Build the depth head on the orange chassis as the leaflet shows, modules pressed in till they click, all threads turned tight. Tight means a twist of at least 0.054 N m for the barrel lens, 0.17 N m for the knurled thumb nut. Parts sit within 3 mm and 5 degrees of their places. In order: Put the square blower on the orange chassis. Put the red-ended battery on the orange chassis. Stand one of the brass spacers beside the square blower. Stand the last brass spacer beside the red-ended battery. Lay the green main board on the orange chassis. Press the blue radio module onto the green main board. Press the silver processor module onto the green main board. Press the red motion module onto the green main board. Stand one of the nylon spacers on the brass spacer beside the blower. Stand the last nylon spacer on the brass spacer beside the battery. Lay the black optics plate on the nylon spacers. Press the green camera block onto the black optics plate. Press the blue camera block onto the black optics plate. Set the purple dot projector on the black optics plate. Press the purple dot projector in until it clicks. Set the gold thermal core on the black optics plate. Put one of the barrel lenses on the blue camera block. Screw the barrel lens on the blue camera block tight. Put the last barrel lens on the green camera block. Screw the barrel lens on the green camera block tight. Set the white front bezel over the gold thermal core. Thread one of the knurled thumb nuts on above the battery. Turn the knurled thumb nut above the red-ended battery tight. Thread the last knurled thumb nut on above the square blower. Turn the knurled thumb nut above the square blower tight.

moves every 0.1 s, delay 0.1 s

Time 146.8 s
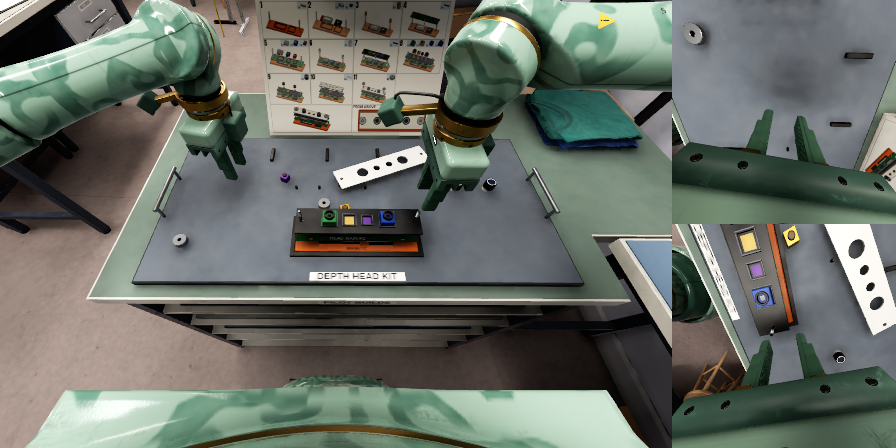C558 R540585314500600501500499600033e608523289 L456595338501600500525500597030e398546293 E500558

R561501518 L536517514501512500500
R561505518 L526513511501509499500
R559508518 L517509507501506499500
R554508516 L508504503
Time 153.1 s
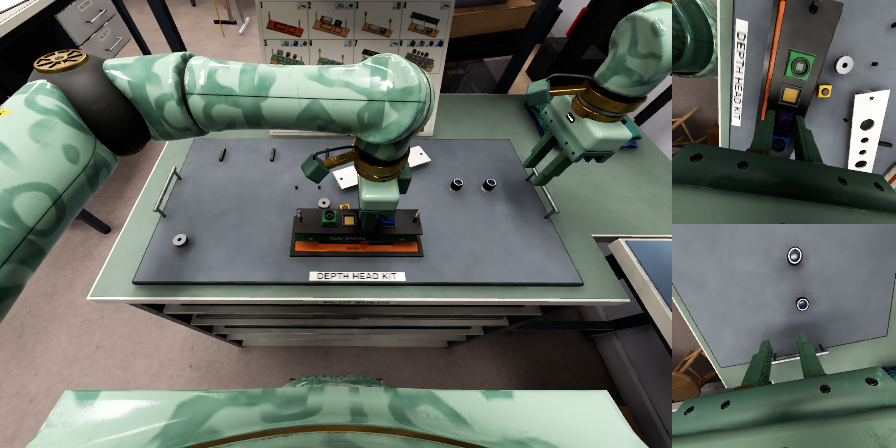C558 R590590329500600500500500600033e628527267 L515595308502600499501501600025e441540306 E500558

hold
hold
hold
L500493499
L500488499
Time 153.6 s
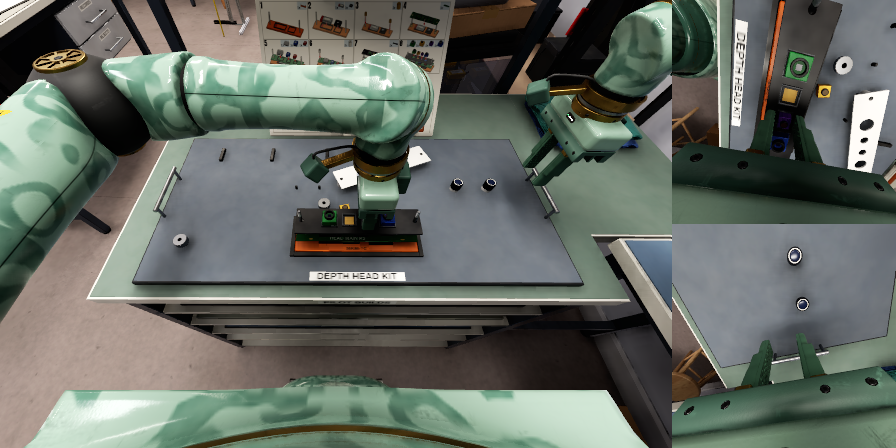C558 R590590329500600500500500600033e628527267 L515595308502600499501501600025e441540306 E500558

L500488499500500501500
L500492500500501502500
L500495500
hold
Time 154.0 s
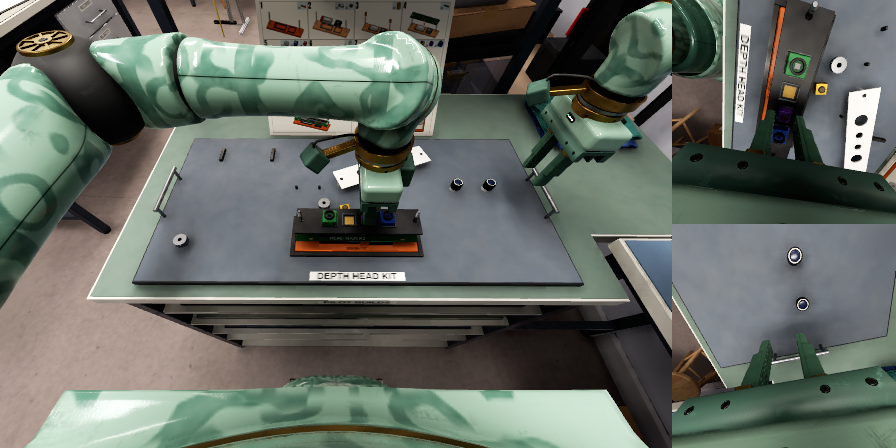C558 R590590329500600500500500600033e628527267 L515591308501600500502500600025e442536306 E500558

hold
L500500499501500500475
hold
hold
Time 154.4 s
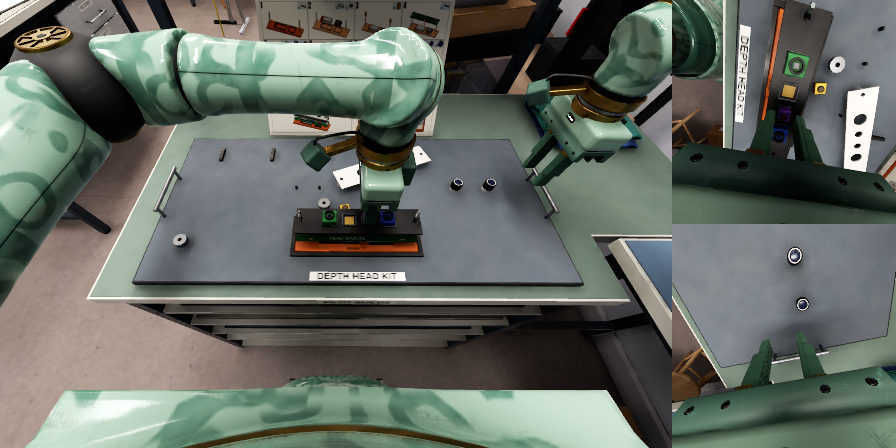C558 R590590329500600500500500600033e628527267 L515590308500600500502500600023e442535306 E500558

hold
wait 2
L499501500
L499503500
L500504500
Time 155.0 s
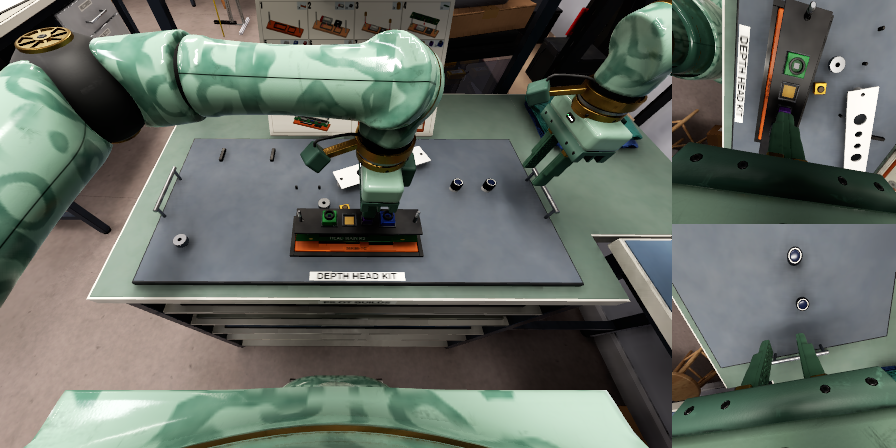C558 R590590329500600500500500600033e628527267 L515591308500600500502500600000e442535306 E500558

L500503499
L500502499
hold
hold
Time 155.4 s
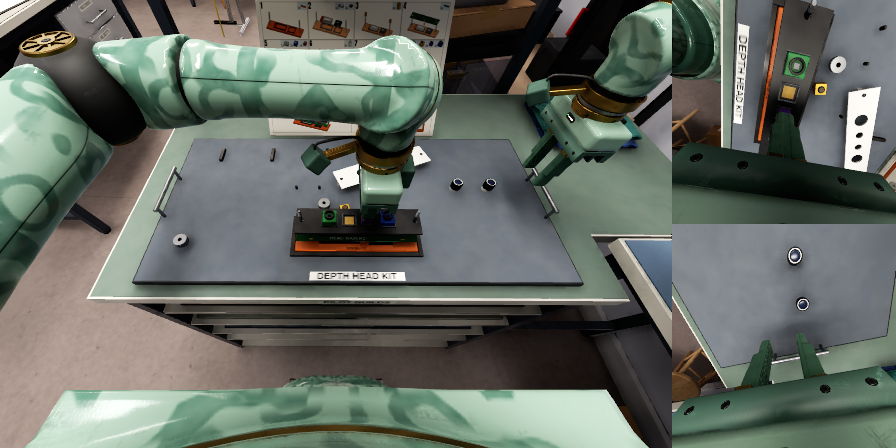C558 R590590329500600500500500600033e628527267 L515592308500600501502499600000e442536306 E500558

L500504499
L500506499
L500508499
L500510499
L500511499
L500512499
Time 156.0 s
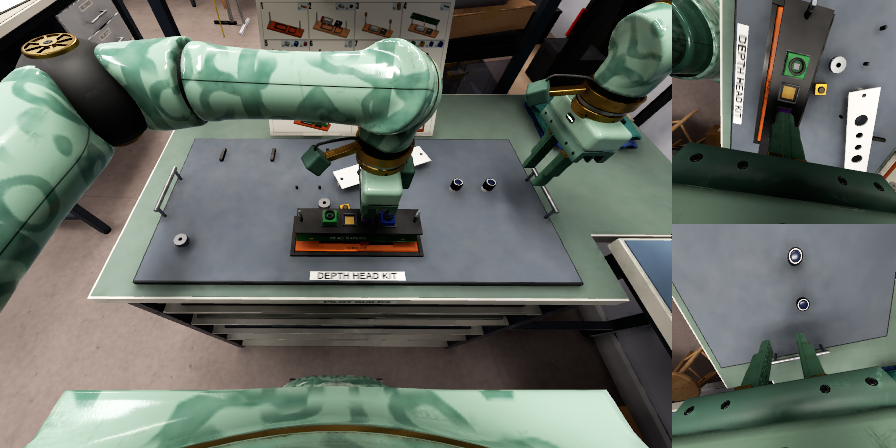C558 R590590329500600500500500600033e628527268 L515592309500600501502499600000e442537306 E500558

L500513499
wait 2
L500505499
L500498499
L500497499
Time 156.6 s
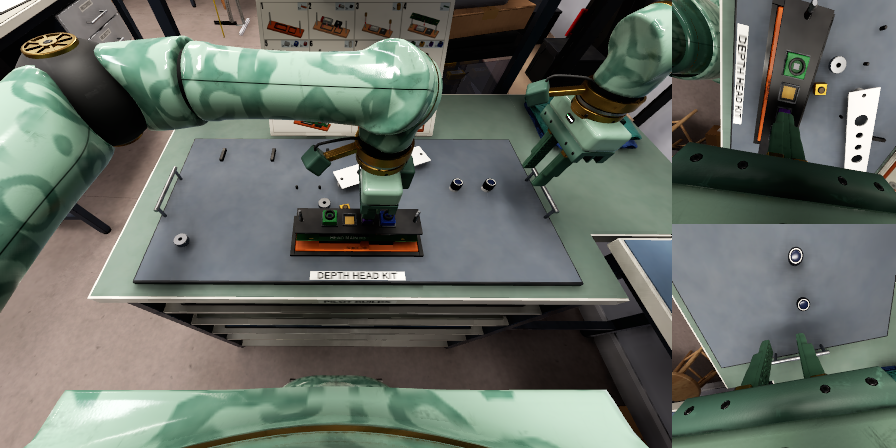C558 R590590329500600500500500600033e628527268 L515592309500600501502499600000e442536306 E500558

L500497499
hold
hold
L499487501499503500500
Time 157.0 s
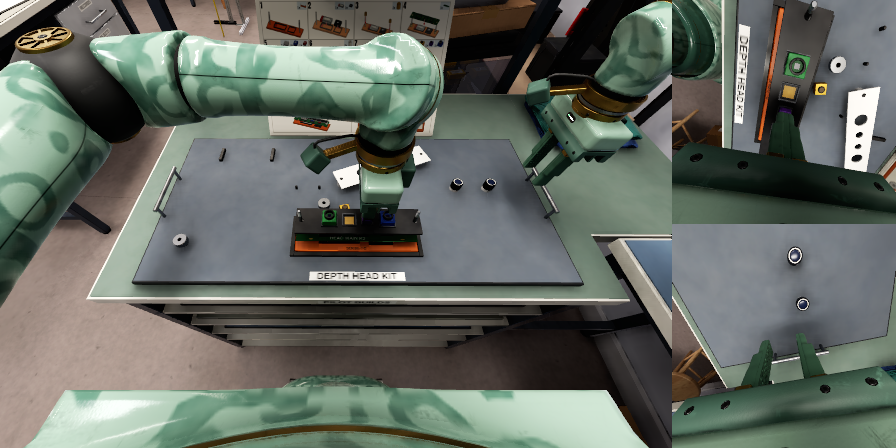C558 R590590329500600500500500600033e628527267 L515591308500600500502500600000e442535306 E500558

L498477503499510500534e498491500
L494484509500524500500e496504500
L491498515500538500500
L489505518499546500500
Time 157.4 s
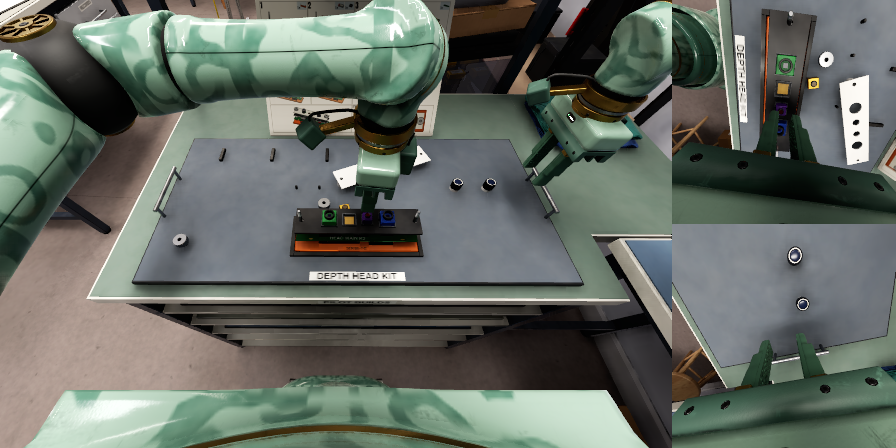C558 R590590329500600500500500600033e628527267 L514585310500600500520500598031e441534306 E500558

L488507518499547500500
L489510517500546499500
L490515516500544499500e496533496
L491526513500536500500e498538493
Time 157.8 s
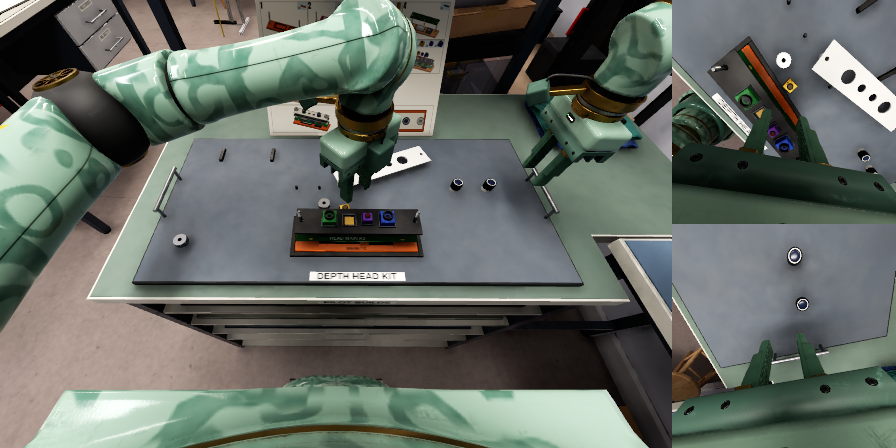C558 R590590329500600500500500600033e628527267 L509588318501600499578500563034e438545305 E500558

L494534509500525500500e500538491
L496531505501515500500
L498522502501508500500
L499512500501504500500
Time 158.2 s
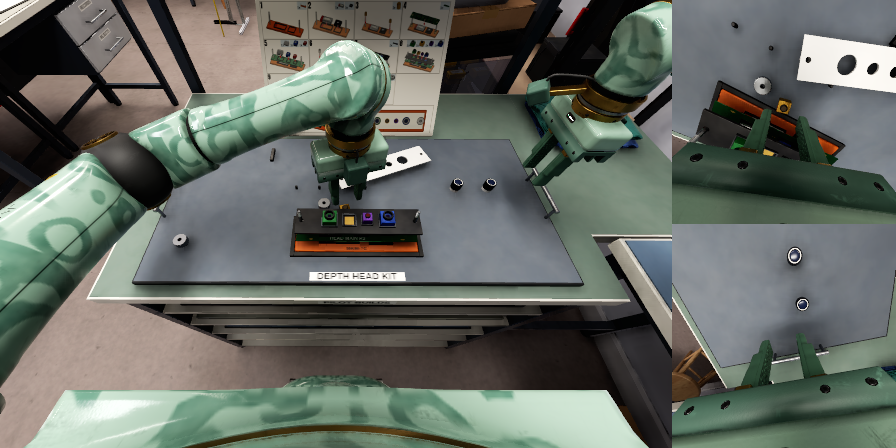C558 R590590329500600500500500600033e628527267 L506600323502600499596499526034e438560302 E500558

hold
hold
hold
L500505500
